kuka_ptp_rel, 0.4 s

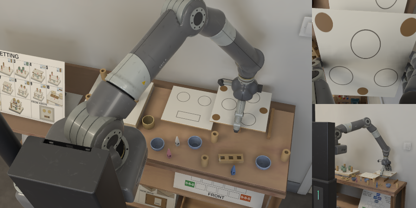R joints 25 66 -15 82 14 41 -59, 568 -357 107, 1 -1 -100, 100 -6 1, 152, tips 0 -110 164, 30 111 164, 0 111 164, -30 111 164. Torso joints 932. Camera -404 -336 1302, 60 21 -77, 25 -97 -7

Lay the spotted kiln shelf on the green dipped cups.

PTP_REL {A1 -7.69, A2 -5.84, A3 1.01, A4 11.47, A5 2.70, A6 -6.65, A7 6.57}
SET_thumb({thumb_x 0.0, thumb_y -1.1, thumb_z -0.9})
SET_index({index_x 0.0, index_y -1.1, index_z 0.2})
